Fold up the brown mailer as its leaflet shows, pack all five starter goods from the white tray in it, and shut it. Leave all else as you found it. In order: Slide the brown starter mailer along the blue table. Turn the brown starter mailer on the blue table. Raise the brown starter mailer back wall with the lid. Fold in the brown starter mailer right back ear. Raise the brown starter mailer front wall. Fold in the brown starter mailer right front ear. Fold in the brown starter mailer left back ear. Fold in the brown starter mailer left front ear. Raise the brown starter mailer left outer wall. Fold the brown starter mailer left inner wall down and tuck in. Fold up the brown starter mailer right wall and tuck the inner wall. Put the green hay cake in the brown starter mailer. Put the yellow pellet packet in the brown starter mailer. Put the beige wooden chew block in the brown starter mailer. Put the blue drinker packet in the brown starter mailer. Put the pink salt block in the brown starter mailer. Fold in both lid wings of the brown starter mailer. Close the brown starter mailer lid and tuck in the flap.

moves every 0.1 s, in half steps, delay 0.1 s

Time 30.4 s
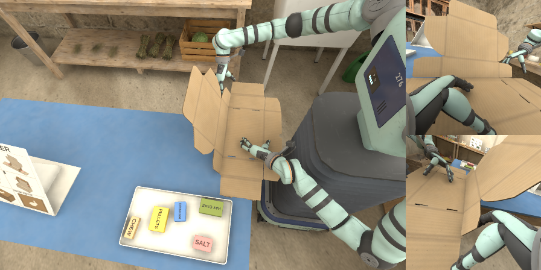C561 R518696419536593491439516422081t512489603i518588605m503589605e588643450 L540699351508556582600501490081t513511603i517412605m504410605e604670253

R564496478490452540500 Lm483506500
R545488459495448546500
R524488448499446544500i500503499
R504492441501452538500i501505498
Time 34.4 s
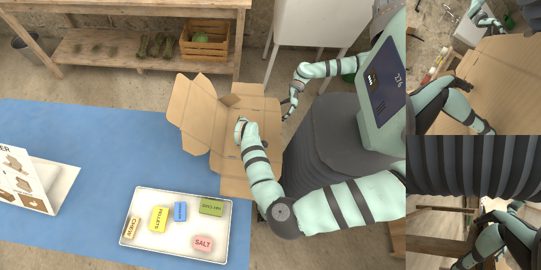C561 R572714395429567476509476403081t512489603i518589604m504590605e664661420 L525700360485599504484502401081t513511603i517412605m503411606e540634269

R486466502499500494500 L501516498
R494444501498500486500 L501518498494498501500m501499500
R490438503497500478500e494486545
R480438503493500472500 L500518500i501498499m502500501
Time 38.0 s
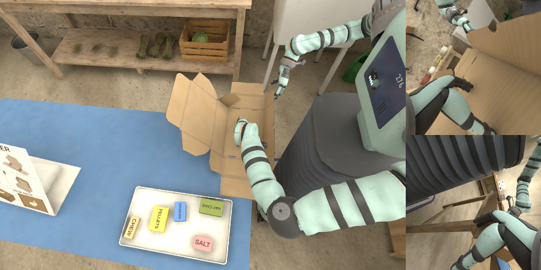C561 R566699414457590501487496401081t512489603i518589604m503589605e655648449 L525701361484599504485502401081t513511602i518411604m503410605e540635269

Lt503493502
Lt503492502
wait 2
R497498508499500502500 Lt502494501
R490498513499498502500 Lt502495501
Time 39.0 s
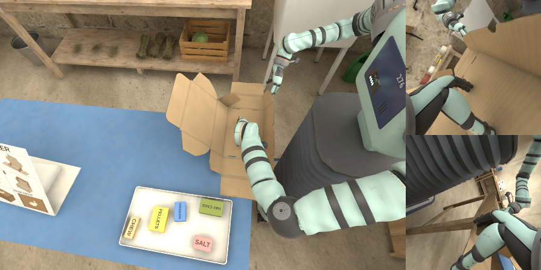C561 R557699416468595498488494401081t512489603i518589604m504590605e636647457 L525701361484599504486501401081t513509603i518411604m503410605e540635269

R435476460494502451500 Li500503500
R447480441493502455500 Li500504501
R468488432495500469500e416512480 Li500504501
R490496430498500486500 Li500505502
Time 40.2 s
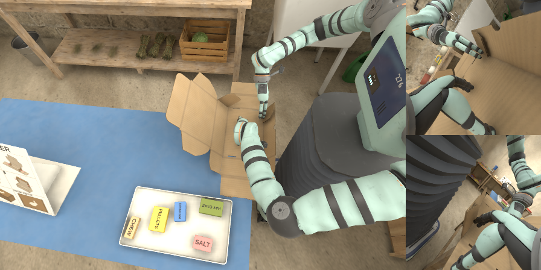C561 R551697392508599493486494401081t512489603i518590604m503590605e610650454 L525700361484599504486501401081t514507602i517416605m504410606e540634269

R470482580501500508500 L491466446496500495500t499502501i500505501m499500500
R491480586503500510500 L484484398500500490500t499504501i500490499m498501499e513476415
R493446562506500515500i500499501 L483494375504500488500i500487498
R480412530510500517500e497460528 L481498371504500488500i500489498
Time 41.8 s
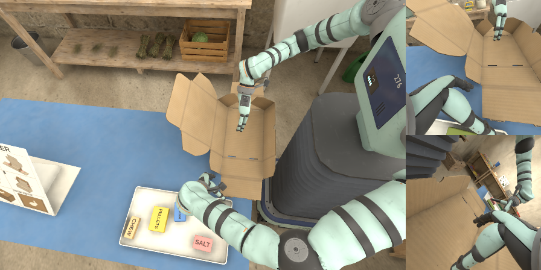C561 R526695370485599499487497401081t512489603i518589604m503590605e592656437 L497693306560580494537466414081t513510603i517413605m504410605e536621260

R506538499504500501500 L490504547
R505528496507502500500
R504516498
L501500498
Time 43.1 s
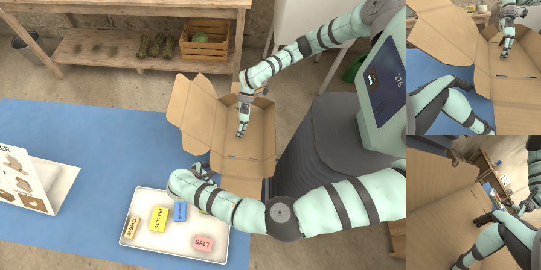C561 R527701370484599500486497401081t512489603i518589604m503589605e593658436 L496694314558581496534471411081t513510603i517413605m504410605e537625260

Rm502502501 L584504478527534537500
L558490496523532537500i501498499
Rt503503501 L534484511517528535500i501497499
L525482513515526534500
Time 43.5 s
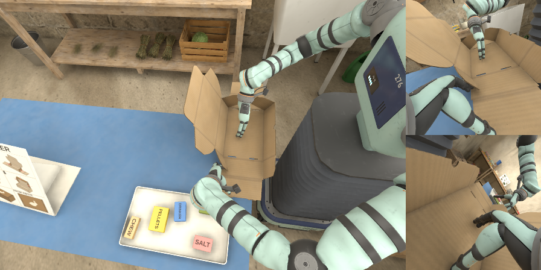C561 R527701370484599500486498401081t513489603i518588604m503588606e593658436 L510695311534594500517493402081t513510603i517413605m504410605e547626242

Ri500502499m502504500 L521484518513526532500i501496499
L517488525509526532500i501497499e508500489
L511490528507526530500e502500497
L510490530507526530500
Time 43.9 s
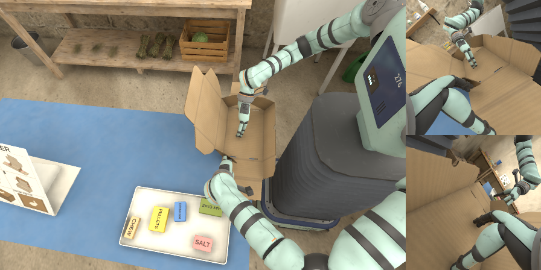C561 R527701370484599500486498401081t513489603i518588605m503589605e593658436 L513692316510599503498503400081t513510603i518410604m503410605e549626239

L509494542507520525500i500501500
Ri500503499 L507498558505508514500
Rm502504501 L499506562502502507500
L491512556501500506500
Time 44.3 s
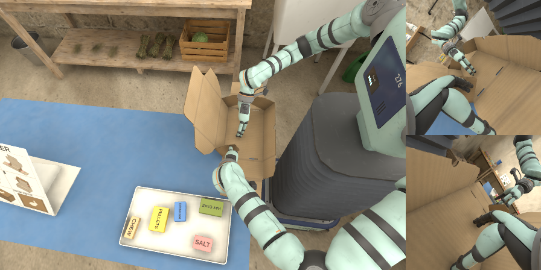C561 R527701370484599500486498401081t513489603i518589604m503589605e593658436 L514692326495600507486506401081t513510603i518411604m503411605e547629244

Rt503503501 L486516542
Ri500499500 L481518528500500503500
L485512516
Rm502504501 L495502504
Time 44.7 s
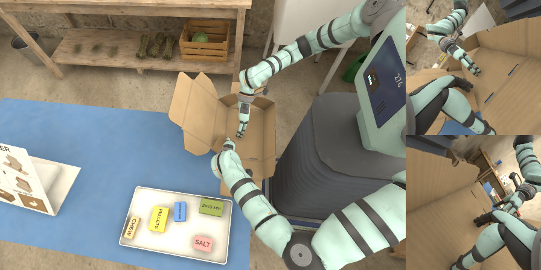C561 R527701370484599500486498401081t513489603i518590604m504589605e593658436 L511696335493599507485506401081t513510603i518411604m504411605e545633251

Rt502503501 L509488482
L522474457500500497500
L521474431499496492500m499499500
L512482414498492489500
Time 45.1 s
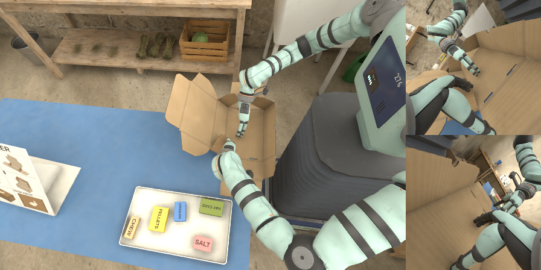C561 R527701370484599500486498401081t513490603i518589604m504590606e593658436 L513693329494600507486506401081t513510603i518411604m504410605e548629243

Rm501504500 L527496410498494499500m499500500
L557510413500500517500m500501500
L579520414500502527500
Rt502504500 L585522416497504530500
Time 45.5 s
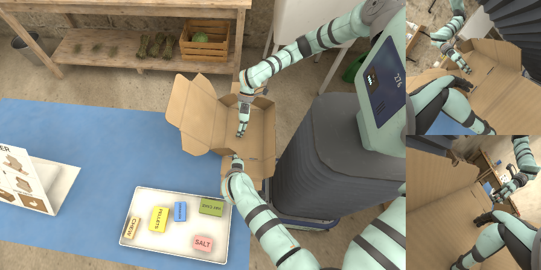C561 R527701370484599500486498401081t513489603i518589604m503589605e593658436 L522693310488599506489504401081t513510603i518411604m503410605e562625225

L587522423498502533500
Rm502505500 L592518436501502536500
Rt503505501 L591512461504502535500
Rt503506501 L586508489505502536500
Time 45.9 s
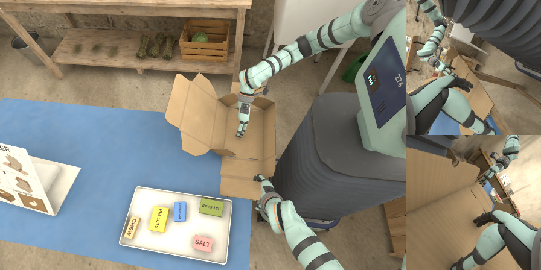C561 R527701370484599501486498401081t513490603i518590604m503590605e593658436 L541697295463593506487501401081t513510603i518411604m503410605e584622212

Rt503507502 L562506521507504528500
L531506553509504512500
Rm502503501 L485506554504504491500
Rt504505501 L440502530497502473500
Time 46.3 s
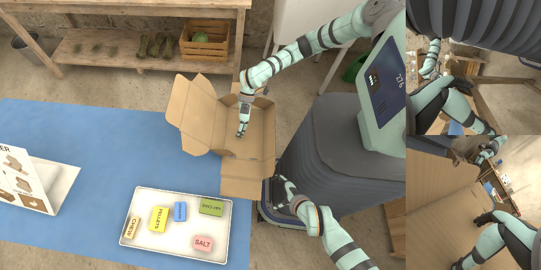C561 R527701370484599501485499401081t512491603i518590604m503590605e593658436 L551699302450586512484505401081t513510603i518411604m503410605e592632214

Rt504504501m503503501 L423490520494500458500
Rt504503500 L427476525493500445500e365450541
Rt503503500 L441470543491500441500
Rm502503500 L457472568493500442500
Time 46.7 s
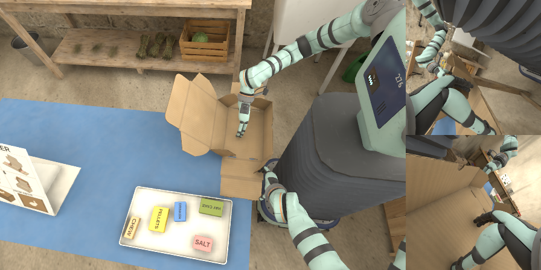C561 R527701370484599501486498401081t513491603i518590604m504590605e593658436 L539697307475596509485506401081t513510603i518411604m504411605e571626220

L480480577495500456500
R503518500 L502490574497500478500
L519502562499500492500
Rt501503501 L527508547501500496500m500499500
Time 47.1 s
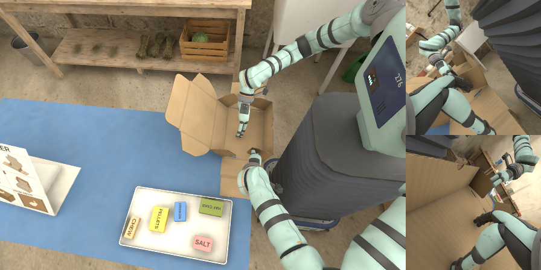C561 R526701370484599501486499401081t514491602i518590604m504590605e592658436 L536694324507600505486506401081t513510603i518412604m503411605e552628236

Rm502502501 L529510534500500497500
L529512524500500497500i500499500
L520508513
Rm501502501 L508500503i500499500
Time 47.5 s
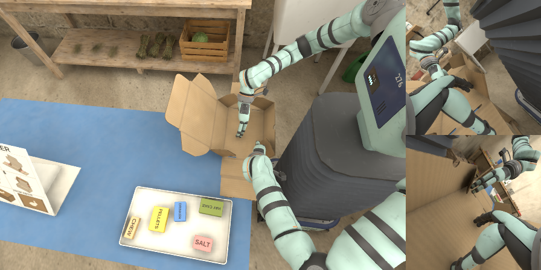C561 R526701370484599501485499401081t514491603i518590604m504590605e592658436 L542697331509599504486506401081t513510603i518411604m503410605e552632240

Rt501503501 L485492486
L463482465500500503500
Rt500503500 L457480443501500508500
L464486421502500511500
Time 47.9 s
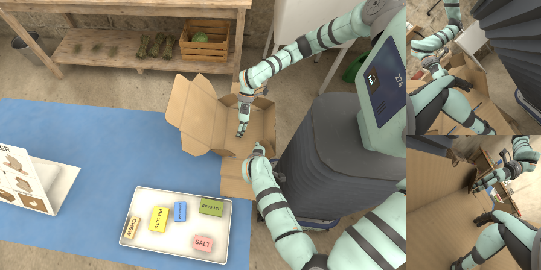C561 R527701370484599501486499401081t514491603i518590604m503590605e592658436 L538694326508600505486506401081t513510603i518410604m503410605e553628235

L480494416501498526500
L496500422500498550500
L518508429502500564500
L543516435508502566500
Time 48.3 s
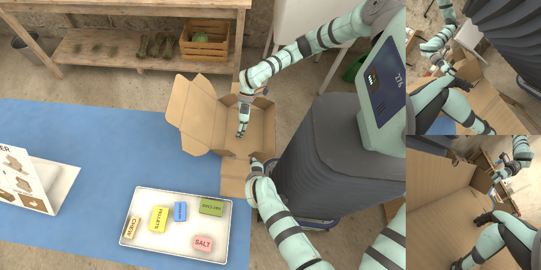C561 R527701370484599501485499401081t514491602i518590604m503590605e593658436 L533694309480598506486503401081t513510603i518410604m503410605e567623221

Rm502501501 L565528443513504562500
L581540448517506558500
L566556462515504546500
L528572483508502533500
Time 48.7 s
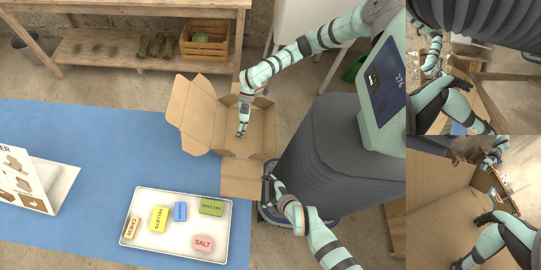C561 R527701370484599501485499401081t513491602i518590604m503590605e593658436 L547701297441579517481507402081t513510603i518410604m503410605e598630212

L502560497503500520500
L497528500
hold
Rm503500501
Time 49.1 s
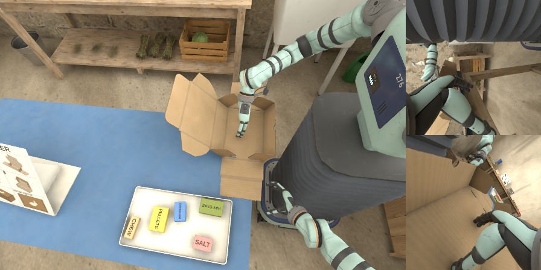C561 R527701370484599501485499401081t513491602i518590604m503590605e593658436 L548710296432570519480507402081t513510603i518410604m503410605e603637215

hold
L497498500500500500500
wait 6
Rm503499501
hold
hold
Rt500503501
Rm503499502
hold
hold
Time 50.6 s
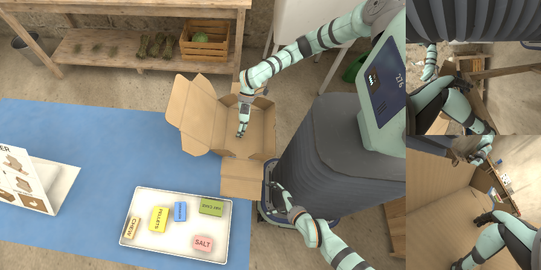C561 R527701370484599501485499401081t513490602i518589604m503590605e593658436 L548710296432570519480507402081t513510603i518410604m503410605e603637215

hold
Rt500504500
hold
hold
Rm503499501
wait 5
L474496505t500493501i500503501m500503500
L450490513t500487501i500509501m500509500
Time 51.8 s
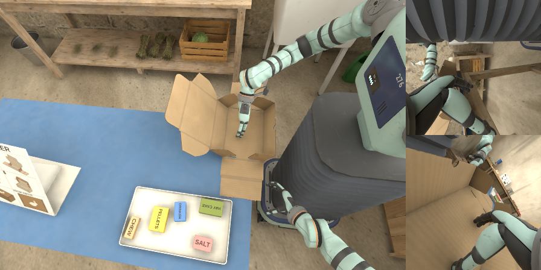C561 R527701370484599501485499401081t513491602i518590604m503590605e593658436 L548710296432570519480507402081t513510603i518410604m503410605e601637215

L456468512504506495500t500486501i500512501m500512500
L471448509512514491500t500494500i500513500m500512500
L477442508520520487500t500495500i500504500m500505500
Rm504498501 L474442508525522483500i500504500m499505500
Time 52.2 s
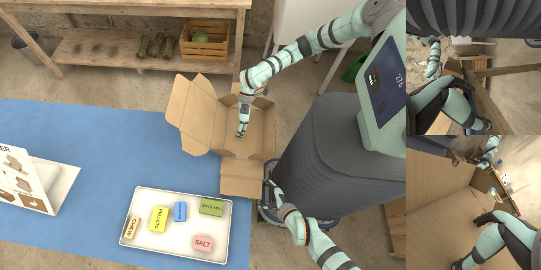C561 R527701370484599501485499401081t513492602i518590604m503590605e592658436 L540703299436572528474513404061t513497604i518424605m505422605e584626214

L472438511530524483500t500495500m499500500
L471434519532528484500t500490500i500507500m499502500
L469434532532528484500t501484499i500511500m499505500
Rm504496501 L463438547528524486500t500502500i500499500m498502500
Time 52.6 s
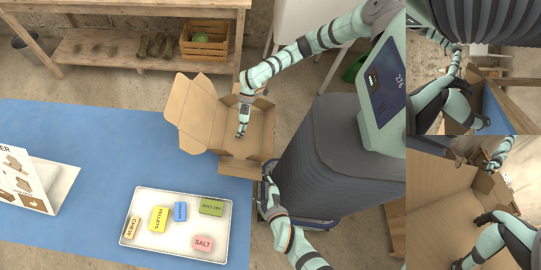C561 R526701370484599502485499401081t513492602i518590604m504591605e592658436 L534689302452569554459537416050t513490605i518429605m505425605e567613218

L453446557518516489500i500496500m498501500
Rm503495502 L445456561510508493500
Ri500499500 L440466560500500497500t500505500m499499500
L444476555492494501500m500498500e457490535
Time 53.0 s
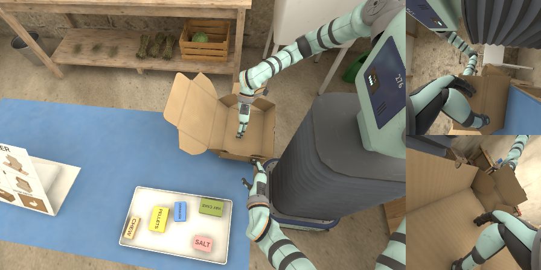C561 R526701370484599502485499401081t513492602i518590604m504592604e592658436 L524679315463565566454550426052t513493605i518427605m503428605e556612225

Rm502494502 L462482551486488502500
L481484546484488501500
L494490528489492502500
Rm502493502 L498496503497498500500m500498500
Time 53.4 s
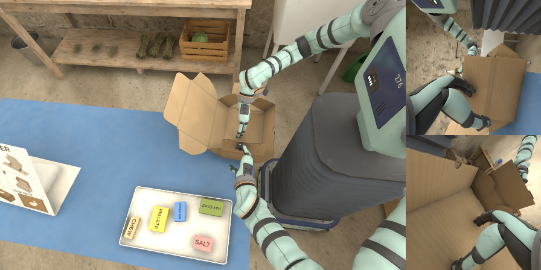C561 R526701370484599501485499401081t513492602i518589604m504591605e592658436 L516676325458571557459542419054t513494605i518427605m503427605e550610230

Ri500500501 L500508460508506499500
Rm501493503 L500520423516510499500
R502514504501498498500m501492503 L505526416
R499510502 L507524430500500503500
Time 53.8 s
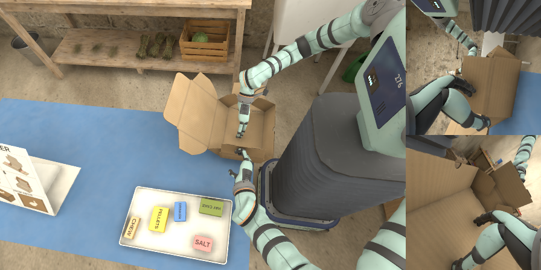C561 R526701370484599501485499401081t513492602i518589604m504591605e592658436 L517679314461567563457547423055t513494605i518427605m503426605e555610226

R499510492501498498500m501492502 L504514451m501500500
R498510479 L499502464
R497510460 L495498459m500501500
R495512444m500501501 L492498444
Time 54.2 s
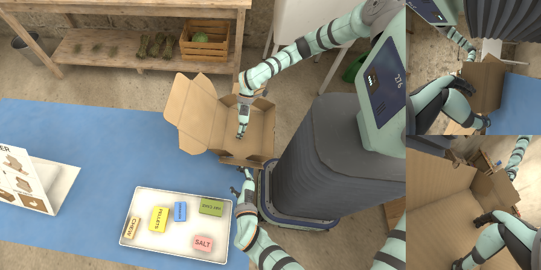C561 R526700366484599499486497401078t513493602i518589604m505579606e590659433 L517681303460567562456546423055t513494605i518427605m504426605e559609223

R492512434m499510501 L490498436499500502500
R492512434m499515500e478510446 L490498436e510484490
R494510448m499520500 L494500451
R499510464m500523499 L497498468
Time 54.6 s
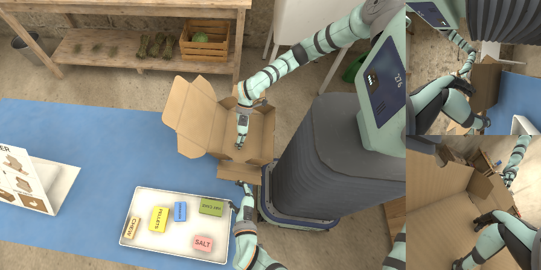C561 R524700353484599500486498401076t513493602i518589604m503575606e585660423 L515681290459567562456545422055t513494605i518427605m503427605e561606220

R502510481m500522498 L499498484
Rm501519497
Rm501511498
Rt502502501m500497501
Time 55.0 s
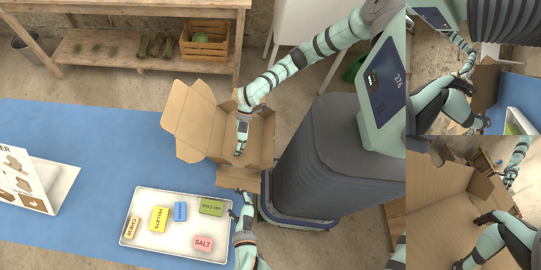C561 R523701350485599502486499401081t512492602i517589604m503598604e584660421 L515681287459567562456545422055t513494605i518427605m503427605e562606220

Rm500491502
Ri501501500m500490502
Rm500492501 L500498503
Rm500493501 L499498504
